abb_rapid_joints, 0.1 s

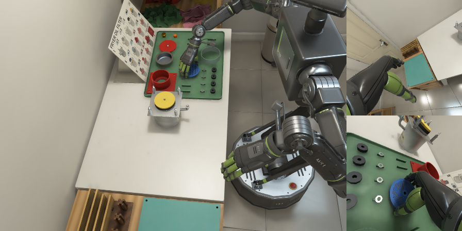R joints 33 63 -57 84 100 -39 -51, 454 -337 769, 1 1 -100, 65 76 1, 92, tips 15 -7 124, 21 101 125, 4 101 125, -13 96 121, -28 94 108. L joints 7 85 43 106 89 -103 13, 347 477 1218, 0 0 -100, -100 0 0, 96, tips 15 12 123, 21 -106 124, 4 -106 125, -13 -107 122, -28 -104 102. Torso joints 447. Base. Camera 501 878 2087, 4 -57 -82, -99 6 -9
T_ROB_R: MoveAbsJ [32.9,63.3,-57.3,84.3,99.6,-38.9,-51.1], vmax, fine, tool0;
T_ROB_R: g_MoveTo 92.4;
T_ROB_R: Set_thumb [15.2,-6.7,124.0];
T_ROB_R: Set_index [21.1,100.8,124.9];
T_ROB_R: Set_middle [4.0,100.7,125.1];
T_ROB_R: Set_ring [-13.0,96.2,121.3];
T_ROB_R: Set_little [-27.7,93.6,107.6];
T_ROB_L: MoveAbsJ [6.6,84.5,43.0,106.3,89.0,-103.3,12.9], vmax, fine, tool0;
T_ROB_L: g_MoveTo 96.0;
T_ROB_L: Set_thumb [15.0,12.0,123.1];
T_ROB_L: Set_index [21.1,-105.6,124.2];
T_ROB_L: Set_middle [4.0,-106.2,125.3];
T_ROB_L: Set_ring [-12.6,-106.9,121.5];
T_ROB_L: Set_little [-28.2,-104.4,102.2];
Set_torso [447.0];
Set_base [0.0,0.0,0.0];

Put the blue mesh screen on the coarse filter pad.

T_ROB_R: MoveAbsJ [33.1,63.9,-57.2,85.1,99.4,-39.1,-50.3], vmax, fine, tool0;
T_ROB_R: g_MoveTo 77.4;
T_ROB_R: Set_thumb [14.3,6.0,126.1];
T_ROB_R: Set_index [20.4,91.8,126.4];
T_ROB_R: Set_middle [4.0,98.9,125.3];
T_ROB_R: Set_ring [-12.6,94.3,121.6];
T_ROB_R: Set_little [-28.1,95.5,107.4];
Set_base [0.1,-0.2,0.0];
